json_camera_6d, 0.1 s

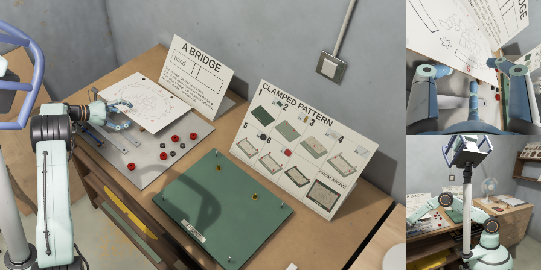R -291 -84 1472, 85 -3 53, 52 28 -81, 56, tips 0 -36 147, 31 18 146, -31 18 147. Base. Camera 1147, 1 -63 -78
{"arm": {"position": [-0.291, -0.084, 1.472], "rotation": [0.129, -0.958, -0.256, 0.519, 0.285, -0.806], "gripper": 0.056, "thumb": [0.000, -0.036, 0.147], "index": [0.031, 0.018, 0.146], "middle": [-0.031, 0.018, 0.147]}, "base": [0.000, 0.000, 0.000]}

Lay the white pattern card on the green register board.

{"arm": {"position": [-0.291, -0.085, 1.473], "rotation": [0.082, -0.936, -0.342, 0.582, 0.323, -0.746], "gripper": 0.037, "thumb": [0.000, -0.024, 0.147], "index": [0.021, 0.012, 0.146], "middle": [-0.021, 0.012, 0.147]}, "base": [0.000, 0.000, 0.000]}
